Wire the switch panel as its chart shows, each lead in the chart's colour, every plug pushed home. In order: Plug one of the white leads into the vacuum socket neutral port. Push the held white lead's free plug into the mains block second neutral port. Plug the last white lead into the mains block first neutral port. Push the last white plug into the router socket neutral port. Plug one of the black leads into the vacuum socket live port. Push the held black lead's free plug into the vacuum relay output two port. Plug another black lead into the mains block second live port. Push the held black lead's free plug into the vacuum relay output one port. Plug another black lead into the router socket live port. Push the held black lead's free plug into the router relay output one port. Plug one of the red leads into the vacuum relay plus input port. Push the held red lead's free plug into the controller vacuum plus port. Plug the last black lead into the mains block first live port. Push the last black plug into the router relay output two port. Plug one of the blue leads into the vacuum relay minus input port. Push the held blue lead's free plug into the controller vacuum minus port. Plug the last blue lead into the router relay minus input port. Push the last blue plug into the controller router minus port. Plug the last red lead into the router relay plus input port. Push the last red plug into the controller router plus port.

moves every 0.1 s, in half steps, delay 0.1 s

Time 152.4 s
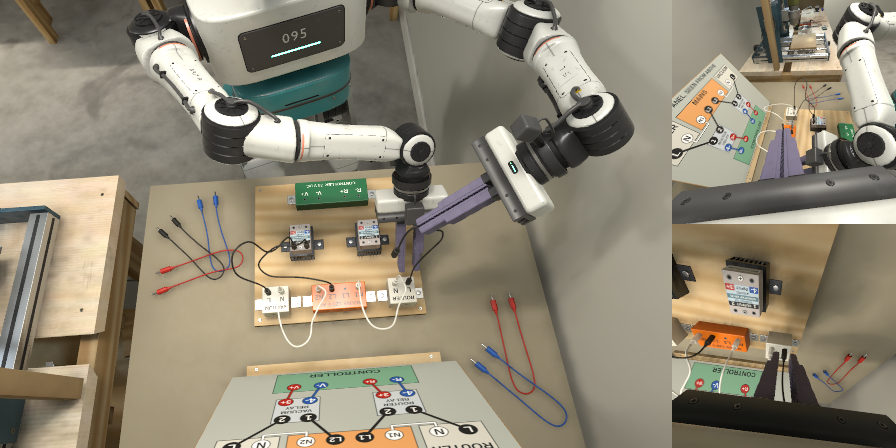C565 R534708321505584445600499507018e458634352 L532654320427565477470500595002e582637405

R475424566 L493512541500520494500
R474424568501502502540 L493512541502520496500
R471426570501502502540 L491512542503520495500
R467430571501500502540 L491512542502520496500
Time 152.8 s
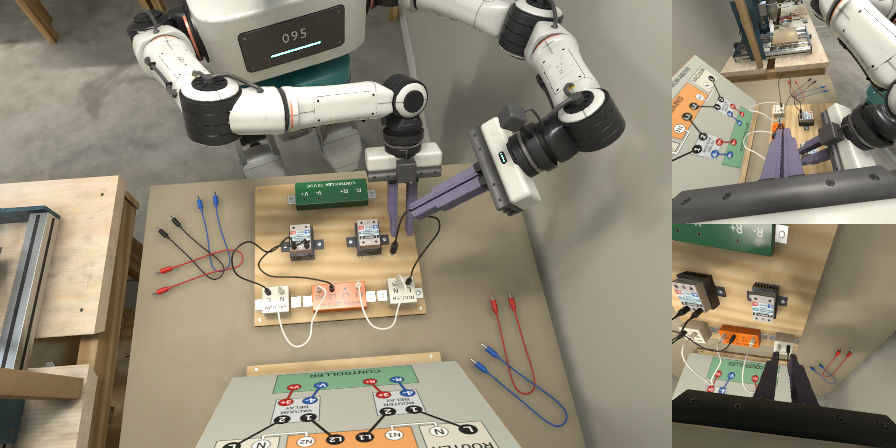C565 R529692335505584445600499507018e454623354 L530656328428568487483501599002e584638406

R464438568501500502540 L492510539502518496500
R462450562501502502540 L493508535503516497500
R468464549500502503527 L495506528502514499500
R478478532 L496506520502510499500
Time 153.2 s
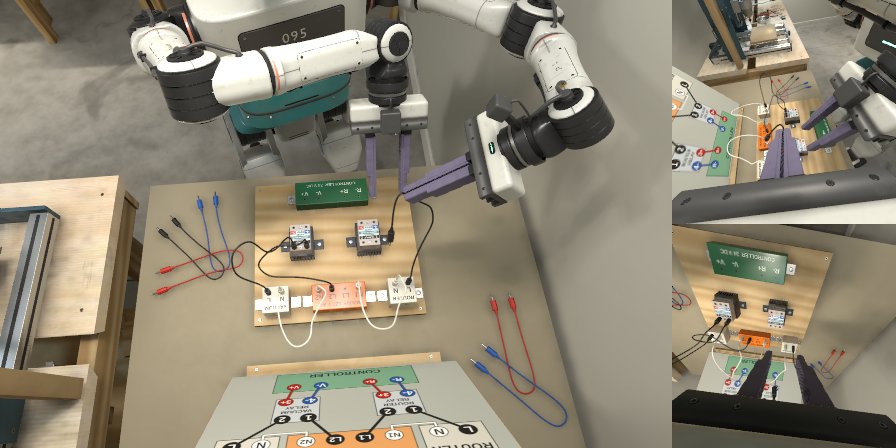C565 R521679350505584445600499507055e450613356 L528658336429570498497500600002e585639407

R489490518501500502500 L498504510502506499500
L498502501500502500500
hold
R500502500
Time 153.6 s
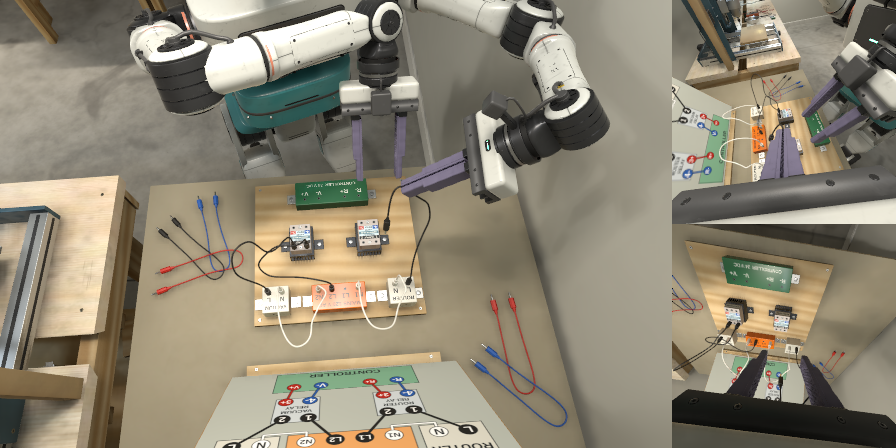C565 R518676354504584445600500507060e449611357 L527659339429571502502499600002e585639407

hold
hold
hold
hold
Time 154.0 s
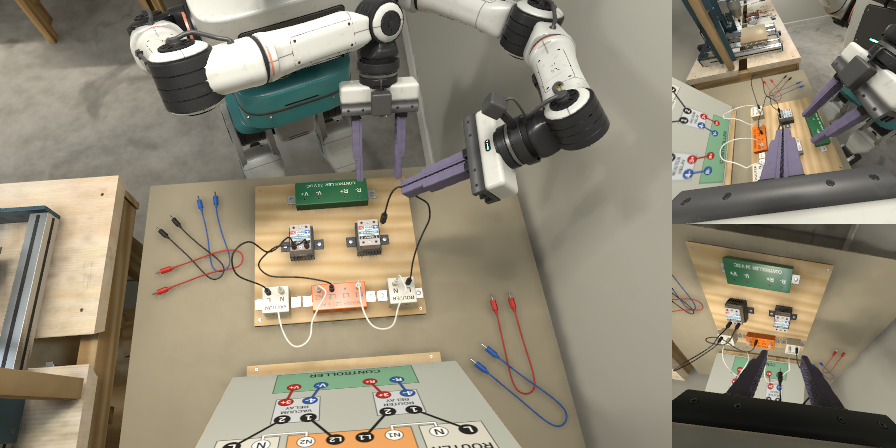C565 R518676354504584445600500507060e449611357 L527659339429571501501499600002e585639407

hold
hold
hold
hold
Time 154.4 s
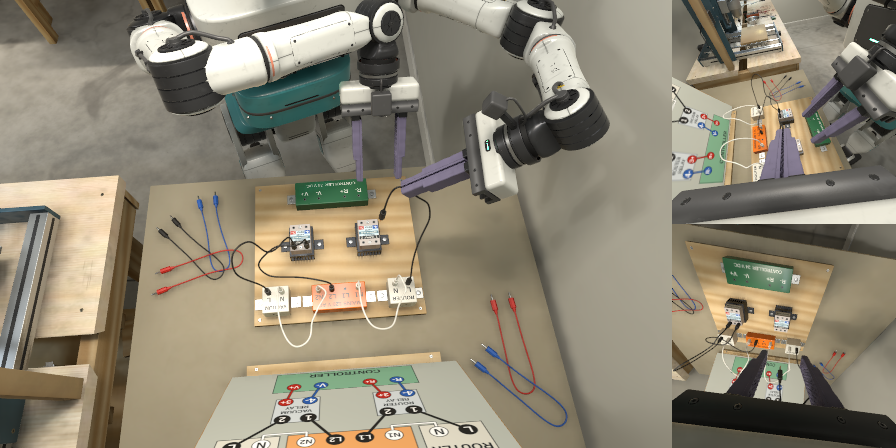C565 R518676354504584446600500507060e449611357 L527659339429571501501499600002e585639407

hold
hold
hold
hold
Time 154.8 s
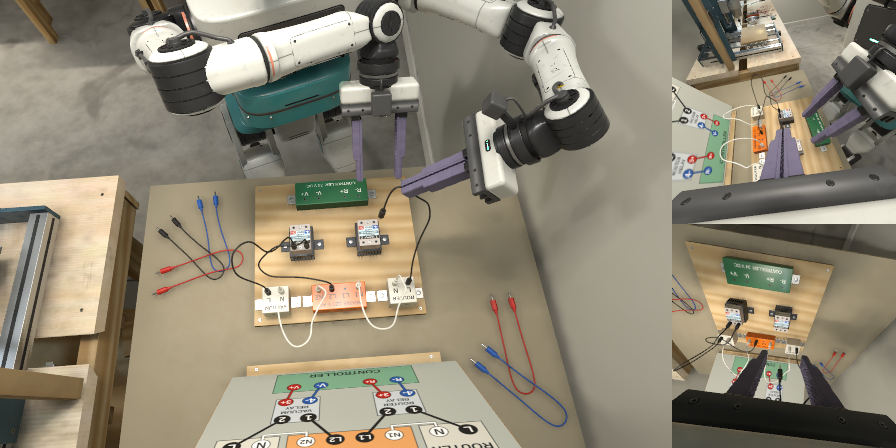C565 R518676354504584446600500507060e449611357 L527659339429571501501499600002e585639407

hold
R500502482500492500474
R500506463500486500500
R499508448499482498500
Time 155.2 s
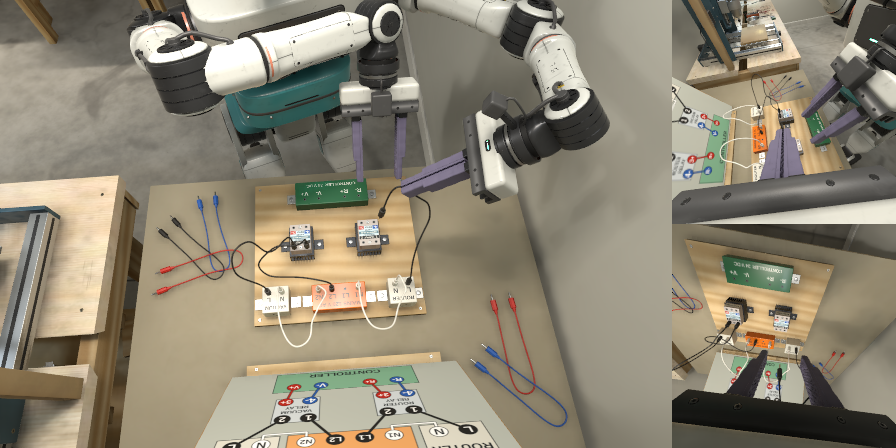C565 R518676352506584446599500511060e446612355 L528659339429571501501500600002e585639407

R501508443499480498500
R502506448497484500474
R503506455498490501500
R507504462500496500500
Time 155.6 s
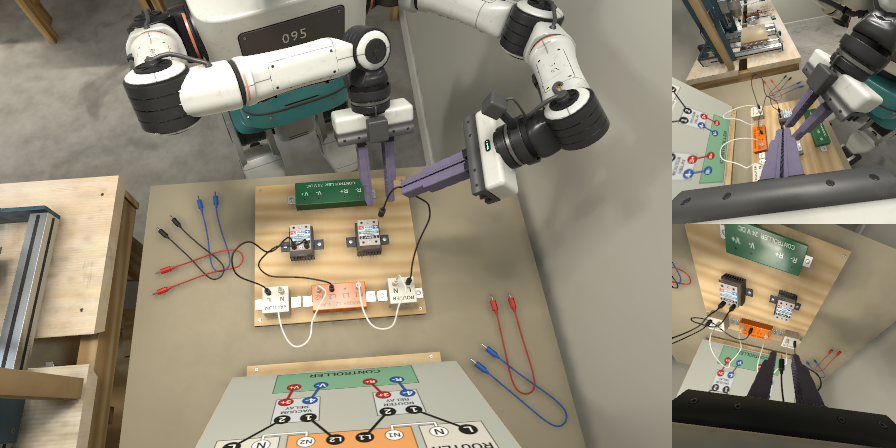C565 R518678341512583446597500522028e440614351 L527659339429571501501499600002e585639407

R508504469
R506502482
hold
hold
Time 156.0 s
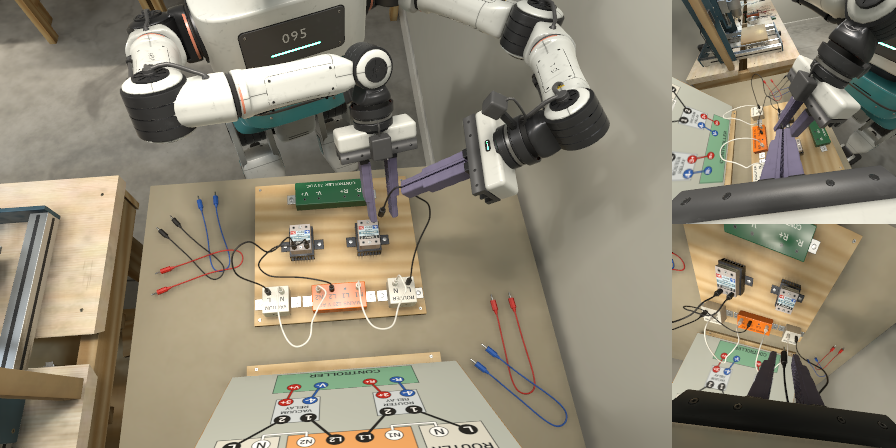C565 R520678335513583446597500524028e439616349 L527659339429571501501499600002e585639407

R500500500500500500472
hold
hold
hold
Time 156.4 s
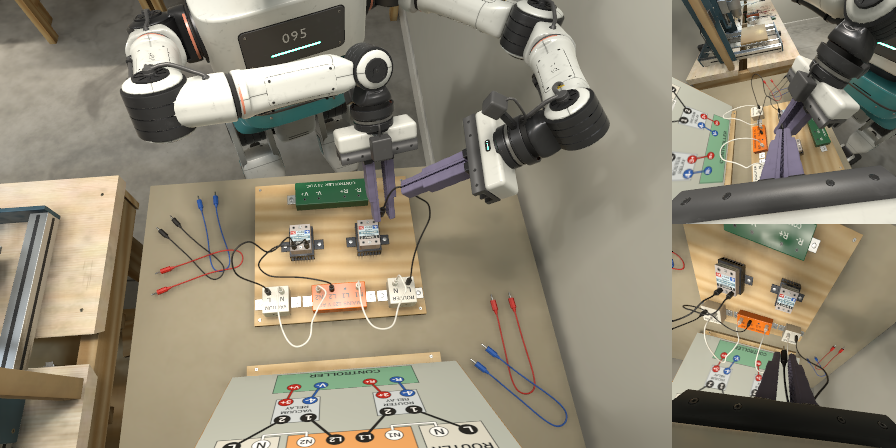C565 R520678335513583446597500524011e439616349 L527659339429571501501499600002e585639407

hold
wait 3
R498508501500504500500 L500512497494506500500
R497518500500510500500 L501526492489510499500
R497530500500516500500 L502542487486514502500
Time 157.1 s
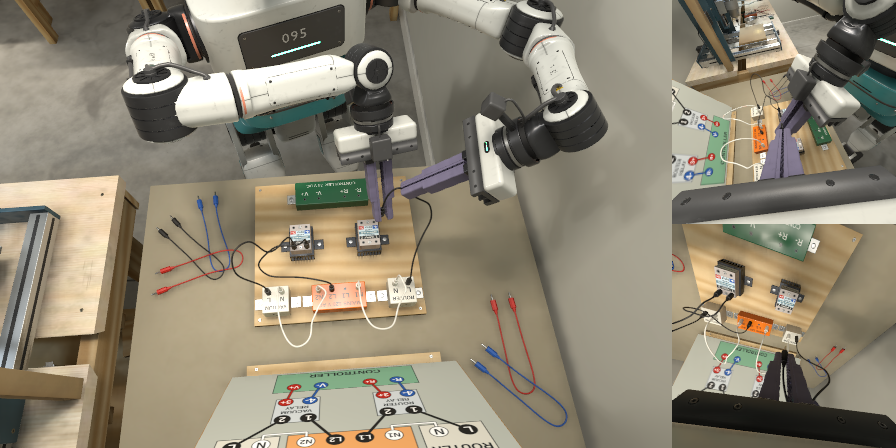C565 R519680335511583446598500521010e440617349 L527662338430571501505504600002e585640407

R497538500500520500500 L501552486483516502500
R497544500500516500500 L501562483482518500500
R499548498502512499500 L501566483479520500500
R500552500 L501570483479520500500
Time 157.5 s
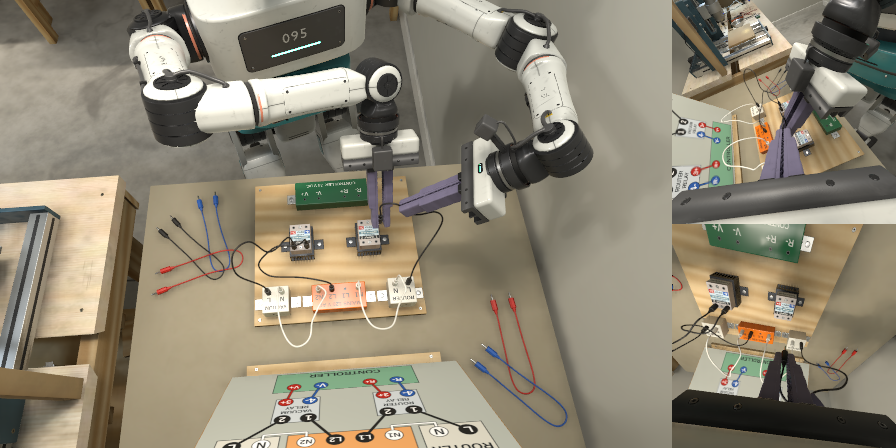C565 R519688335505583445600500510010e444619350 L528673335429570501517515597002e584645406

R500552500500502500500 L504570483479520500500
R501550502 L504566483479520500500
R500546500 L504562483480518499500
R500540500 L503554485483516499500
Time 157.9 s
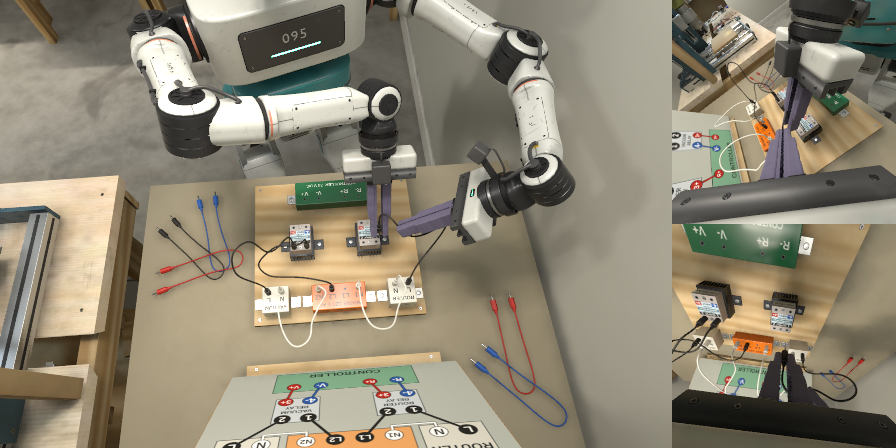C565 R519701335504583445600500507010e447626348 L529689331429571501533532589002e583654404

R500532500 L502544487484514500500
R500524500 L502532490489510499500
R500518500 L502524496494506500500
R500516500 L499518498
